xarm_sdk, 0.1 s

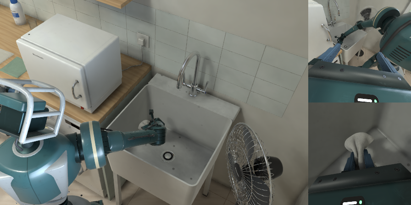R 477 -521 123, 56 15 -82, 26 -96 0, 25. L 318 69 645, -27 -91 -32, -95 30 -5, 110. Camera -669 -254 1613, 66 -18 -73, -24 -97 2
right.set_servo_cartesian([477.0, -520.9, 123.3, -180.0, -35.3, 15.2])
right.set_gripper_position(190)
left.set_servo_cartesian([318.4, 69.3, 644.8, -171.9, -71.2, -115.2])
left.set_gripper_position(850)

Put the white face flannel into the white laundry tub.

right.set_servo_cartesian([477.0, -520.8, 103.3, -179.9, -35.4, 14.5])
right.set_gripper_position(123)
left.set_servo_cartesian([318.4, 69.3, 624.8, -171.9, -71.2, -115.1])
